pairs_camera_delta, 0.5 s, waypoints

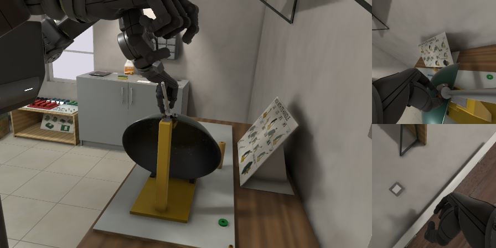R -8 -90 345, 57 80 18, 81 -50 -30, 10, tips 14 23 90, 14 56 92, 5 36 62, -9 34 55, -18 33 50. L -56 -43 774, -8 94 33, -70 18 -69, 4, tips 13 -27 104, 14 -50 105, 5 -38 52, -9 -35 47, -18 -35 43. Base. Camera 538, 8 -94 -33

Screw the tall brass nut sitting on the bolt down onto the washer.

R: position x=+0 y=+1 z=-1 thumb thumb_x=+0 thumb_y=+0 thumb_z=+0 index index_x=+0 index_y=+0 index_z=+0 middle middle_x=+0 middle_y=+0 middle_z=-1 ring ring_x=+0 ring_y=+0 ring_z=+0 little little_x=+0 little_y=+0 little_z=-1 | L: position x=-1 y=+0 z=-1 rotation rx=+0.1 ry=+0.1 rz=+0.0 grip=-2 thumb thumb_x=+0 thumb_y=-3 thumb_z=+0 index index_x=+0 index_y=+1 index_z=+0 middle middle_x=+0 middle_y=+1 middle_z=+7 ring ring_x=+0 ring_y=+1 ring_z=+6 little little_x=+0 little_y=+1 little_z=+4 | base forward=+0 left=+0 turn_left=+0.0
